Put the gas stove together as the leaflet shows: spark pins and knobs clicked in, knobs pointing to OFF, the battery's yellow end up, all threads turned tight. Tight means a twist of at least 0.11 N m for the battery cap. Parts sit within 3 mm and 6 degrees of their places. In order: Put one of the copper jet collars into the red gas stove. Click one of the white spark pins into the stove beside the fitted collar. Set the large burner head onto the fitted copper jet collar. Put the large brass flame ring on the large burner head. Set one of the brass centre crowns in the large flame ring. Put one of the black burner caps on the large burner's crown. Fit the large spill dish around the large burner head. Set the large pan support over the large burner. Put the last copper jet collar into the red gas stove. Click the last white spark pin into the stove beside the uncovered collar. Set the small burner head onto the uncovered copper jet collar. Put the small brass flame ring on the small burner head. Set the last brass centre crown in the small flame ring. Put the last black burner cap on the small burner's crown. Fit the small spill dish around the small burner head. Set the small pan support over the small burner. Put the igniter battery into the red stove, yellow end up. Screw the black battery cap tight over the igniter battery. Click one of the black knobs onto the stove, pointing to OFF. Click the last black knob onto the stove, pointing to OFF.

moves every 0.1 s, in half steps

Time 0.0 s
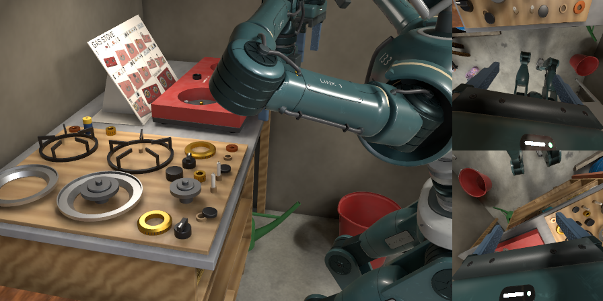C529 R552579516500600500452500412110e602538571 L526593457500600500547500588110e507550385

hold
R500494500 L500494500
R500480500e500482500 L500480500e500482500
R500466500e500464500 L500466500e500464500
R500462500e500456500 L500462500e500458500
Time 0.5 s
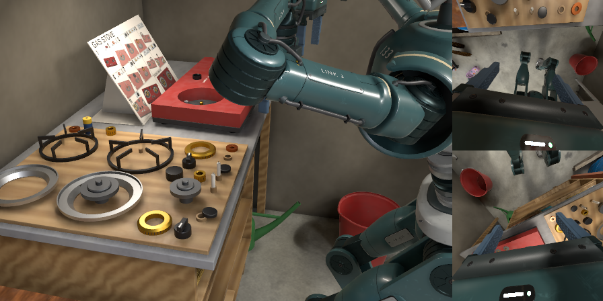C529 R552574516500600500452500412110e602534571 L526588457500600500547500588110e507546385

R500470500e500466500 L500470500e500466500
R500482500e500482500 L500484500e500482500
L500494500
hold
R500500500
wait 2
R494502501500504500500
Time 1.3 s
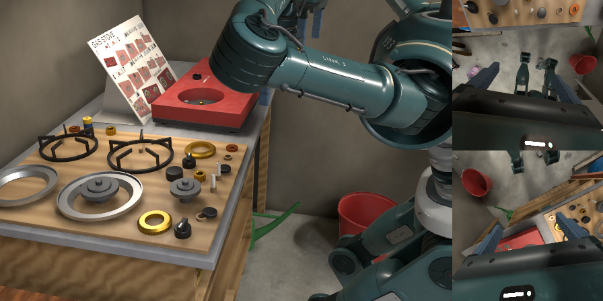C529 R552571516500600500452500412110e602529571 L526585457500600500547500588110e507541385

R478506502498514500500e486508498
R452512506496530503500e469520497
R427522510496548503500e454530493
R407536513496562503500e443540489
R393552518496574503500e435554486
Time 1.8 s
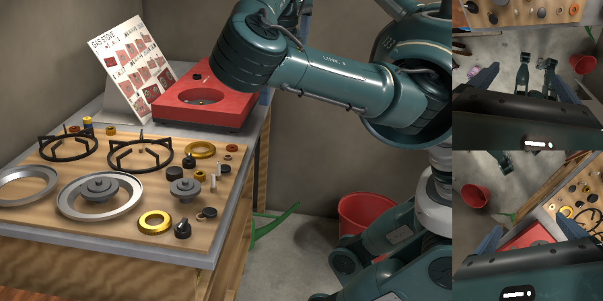C529 R538575518498600498426497433110e593535569 L526585458500600500547500588110e507541385

R388568524496584501500e432566483
R391584528496590499500e434572479
R401592528500588498500e442578477
R417594526502582498500e449576476
R437592523503572495500e462566476
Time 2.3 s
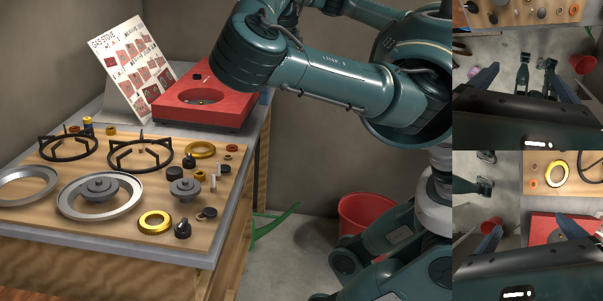C529 R512597525498600498400498504110e577554563 L526585458500600500547500588110e507541385

R457578519503558495500e470554479
R472556513504540497500e481540485
R485528507502522500500e493520493
R496510503e500508500
hold
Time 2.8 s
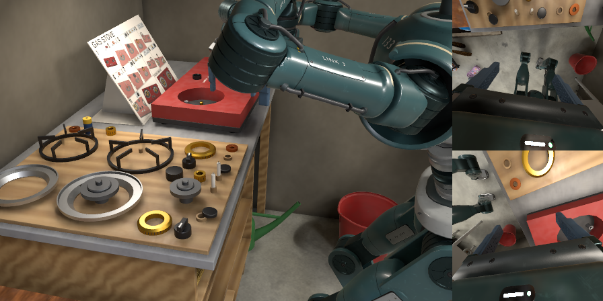C529 R505609528501600500406501535110e572563560 L526585458500600500547500588110e507541385

R500500500
hold
hold
B502499500
B503498500
hold
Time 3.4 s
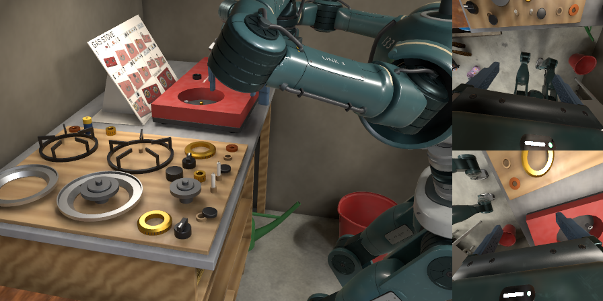C529 R505609528500600500406500535110e572563561 L526585458500600500547500588110e507541386

hold
hold
R499516482500500500460 L491500483500498500500
R500534462500502500460 L480500465500494500500
R499554435500502500460 L468500440500486500500
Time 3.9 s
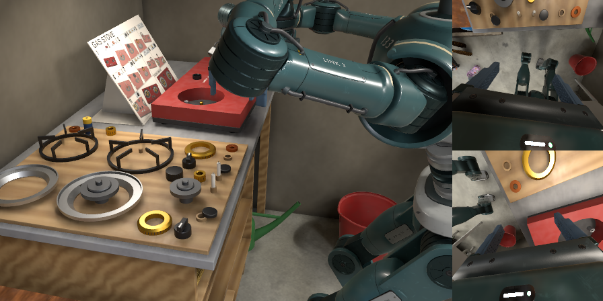C529 R504613525500600500406500535100e570564560 L524585455500600500545500589110e508543382

R497564421500502500460 L461500423500480500500
R499574419500504500460 L456502418500478500500
R498576425500504500465 L457502422500478500500
R500566449 L468500438498484500500e533520444
R500550476 L479500457498492500500
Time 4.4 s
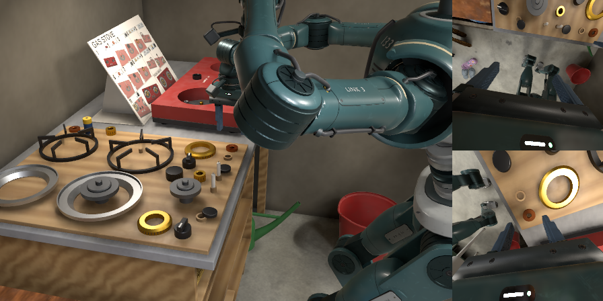C529 R504631506501600500407500538055e564574550 L513585435501600500529500596110e516551363

R501528494 L489500480
L497500494500498500500
hold
hold
hold
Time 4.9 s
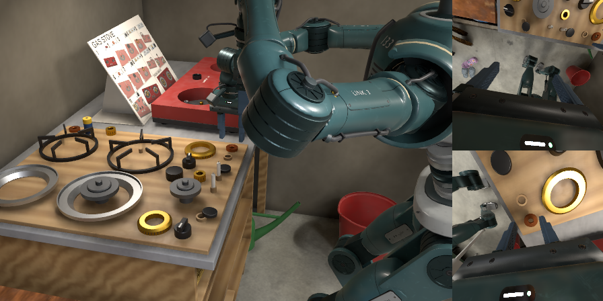C529 R504635506500600500407500538047e564575550 L512585433501600500527500596110e518552360

hold
hold
R498498502
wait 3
R502514510
R503526518500502502500
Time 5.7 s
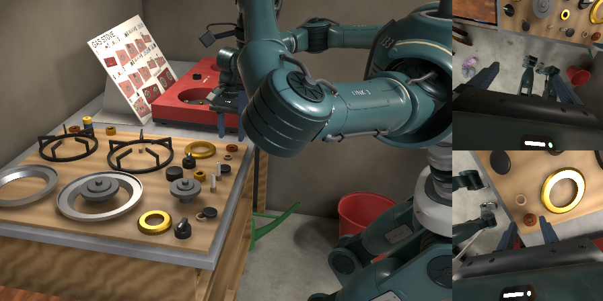C529 R504635507500600500407500538047e564576550 L512585433501600500527500596110e518552360

R503538518
R502538512500500500500
R501534506
R500522502
R500512500
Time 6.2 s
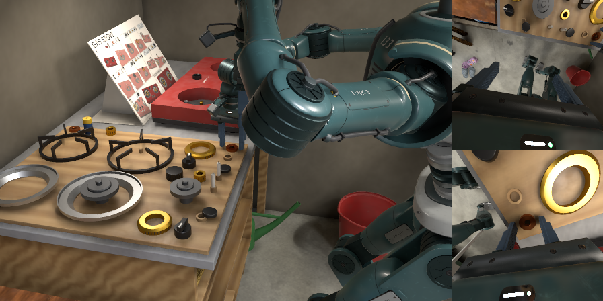C529 R504644510500600500408500538047e566580551 L512585433501600500527500596110e518552360

hold
hold
R500498498500500500460
R500498498500500500460
R500500500500500500460
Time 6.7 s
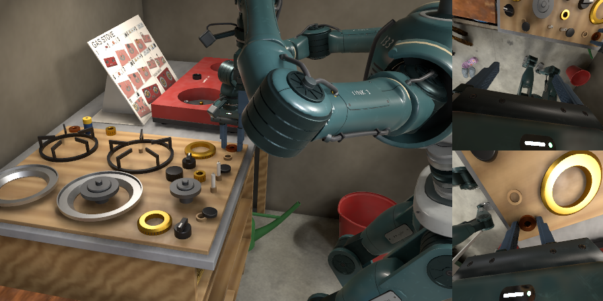C529 R504644509500600500408500538037e566580551 L512585433501600500527500596110e518552360

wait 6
R500502500
hold
hold
R507482505
R518460513
R539442528
